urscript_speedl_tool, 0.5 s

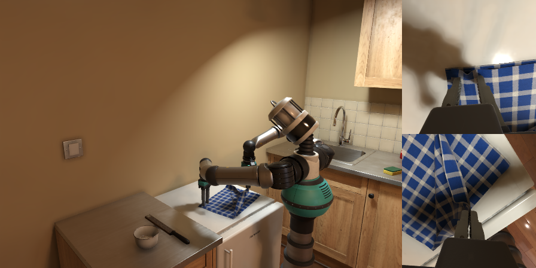R 260 671 1490, 0 100 -1, 100 0 -3, 2. L 21 763 1471, -1 100 0, 59 0 81, 26. Camera 779, 0 24 97, 100 0 0

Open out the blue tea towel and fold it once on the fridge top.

speedl(in_tool([0.000, 0.000, 0.000, 0.00, 0.00, 0.00]), a=5) # right
rq_move(255) # right
speedl(in_tool([-0.001, 0.001, 0.000, 0.00, 0.00, 0.00]), a=5) # left
rq_move(182) # left
